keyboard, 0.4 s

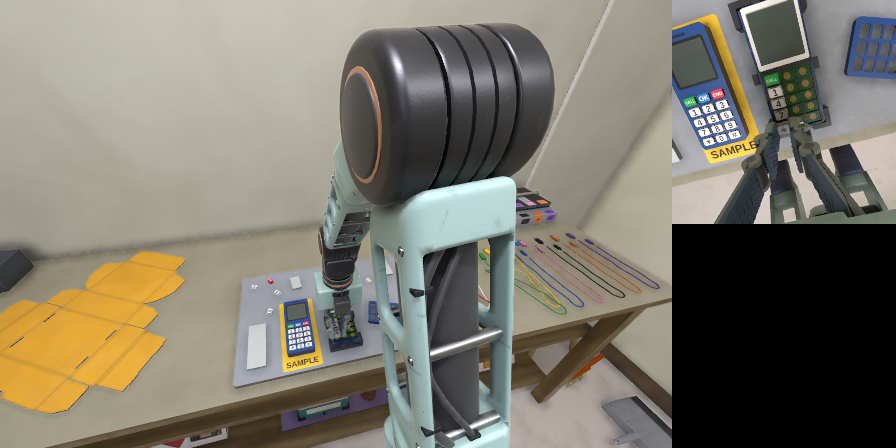R 3 588 384, 0 100 0, 98 0 21, 15. Base. Camera 660, 0 57 82, 100 0 0

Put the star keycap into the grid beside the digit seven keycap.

> f10 x4
